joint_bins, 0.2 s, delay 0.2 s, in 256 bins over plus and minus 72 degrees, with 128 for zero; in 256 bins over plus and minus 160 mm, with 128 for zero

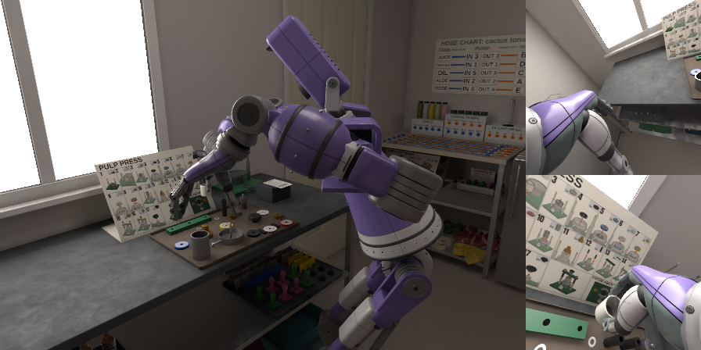R joints 125 38 -112 97 -119 87 -66, 580 -220 140, 1 1 -100, 62 -78 0, 35, tips 15 21 124, 24 70 125, 6 71 125, -10 42 56. L joints 115 113 -60 123 96 -78 17, 329 453 322, 0 0 -100, -100 -9 0, 96, tips 15 12 123, 21 -106 124, 4 -106 125, -13 -107 122. Torso joints 434. Base. Camera 80 1129 611, 19 -94 -29, -98 -18 -3

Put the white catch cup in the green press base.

129 138 127 132 129 133 135 54 128 128 128 128 128 128 128 128 128 128 128 128 128 128 128 128 128 128 128 255 128 128 128 128 128 128 128 128 128 128 128 128 128 128 128 128
